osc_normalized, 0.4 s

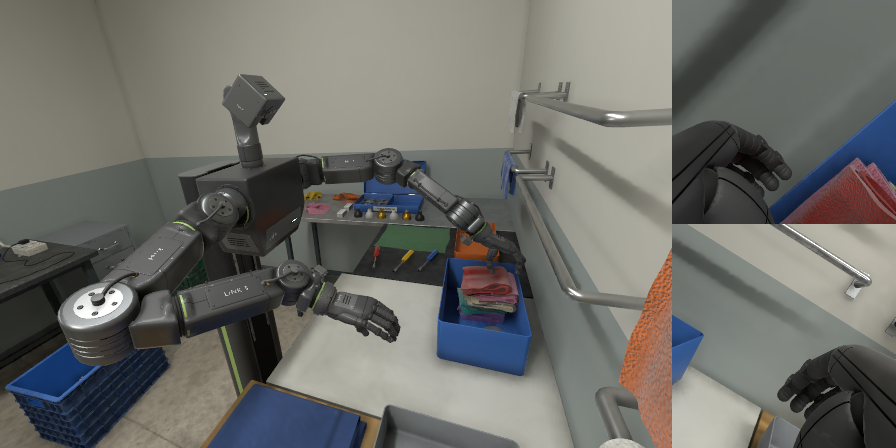R 473 -241 1012, 41 21 -89, 91 -5 41, 57, tips 12 4 105, 17 74 106, 3 74 105, -11 74 102, -23 75 91. L 731 164 947, 15 0 -99, -99 0 -15, 50, tips 13 -8 104, 18 -70 105, 3 -71 105, -11 -71 102, -23 -73 92. Base. Camera 618 -715 1447, -38 84 -38, 92 38 -9

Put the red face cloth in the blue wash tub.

[0.000, 0.000, 0.000, 0.000, 0.000, 0.000, -0.41, 0.000, 0.000, 0.000, 0.000, 0.000, 0.000, 0.000, 0.000, 0.000, 0.000, 0.000, 0.000, 0.000, 0.000, 0.000, 0.016, 0.004, 0.028, 0.010, -0.063, 0.000, -0.24, 0.000, 0.000, 0.000, 0.000, 0.000, 0.000, 0.000, 0.000, 0.000, 0.000, 0.000, 0.000, 0.000, 0.000, 0.000, 0.000, 0.000, 0.000]
